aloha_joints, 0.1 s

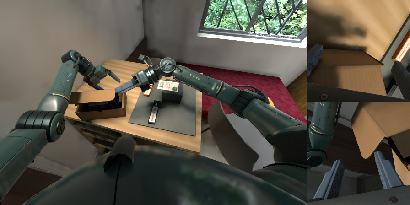R joints 54 30 -61 90 -63 52 -13, 474 42 203, -7 94 -33, 67 -20 -72, 50. L joints 59 5 -16 42 -136 89 7, 645 122 94, 11 -48 -87, -5 -88 48, 110. Torso joints 397. Base. Head -12 50. Camera 105 -16 540, 63 -13 -77, -21 -98 0
[1.022, 0.089, -0.272, 0.734, -2.373, 1.545, 0.122, 1.00, 0.949, 0.523, -1.056, 1.564, -1.099, 0.910, -0.227, 0.45, 0.397, 0.000, 0.000, 0.000, -0.208, 0.874]

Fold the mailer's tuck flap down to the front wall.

[1.021, 0.089, -0.272, 0.735, -2.374, 1.546, 0.124, 1.00, 1.016, 0.546, -1.089, 1.625, -1.194, 0.904, -0.221, 0.45, 0.397, 0.000, 0.000, 0.000, -0.208, 0.874]
